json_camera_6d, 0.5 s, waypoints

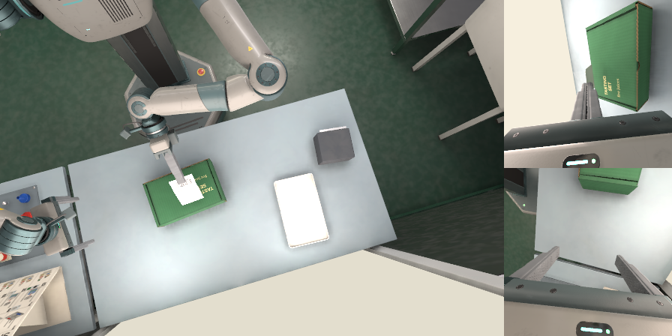R -525 164 921, -3 5 100, 37 93 -4, 128. L -224 34 942, 26 81 53, -22 -48 85, 0. Base. Camera 1132, 0 -15 -99
{"right": {"position": [-0.525, 0.164, 0.921], "rotation": [0.930, -0.365, 0.052, 0.367, 0.929, -0.039], "gripper": 0.128}, "left": {"position": [-0.224, 0.034, 0.942], "rotation": [-0.939, 0.340, -0.052, -0.222, -0.484, 0.846], "gripper": 0.000}, "base": [0.000, 0.000, 0.000]}

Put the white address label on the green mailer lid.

{"right": {"position": [-0.526, 0.164, 0.921], "rotation": [0.930, -0.365, 0.052, 0.367, 0.929, -0.039], "gripper": 0.128}, "left": {"position": [-0.282, 0.059, 0.955], "rotation": [-0.933, 0.356, -0.053, -0.232, -0.482, 0.845], "gripper": 0.000}, "base": [0.000, 0.000, 0.000]}
